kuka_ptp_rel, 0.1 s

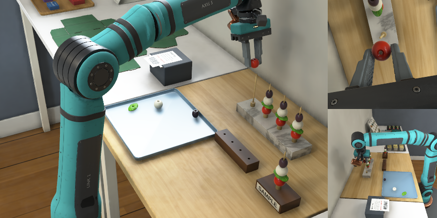R joints -15 4 84 -17 96 -77, 680 98 176, 0 -29 -96, -100 -1 0, 27. Camera -93 -864 834, 37 74 -57, 90 -44 0

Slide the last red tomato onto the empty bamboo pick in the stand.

PTP_REL {A1 0.72, A2 -0.17, A3 0.45, A4 -0.03, A5 -0.46, A6 -0.61}
GRIP(25.2)
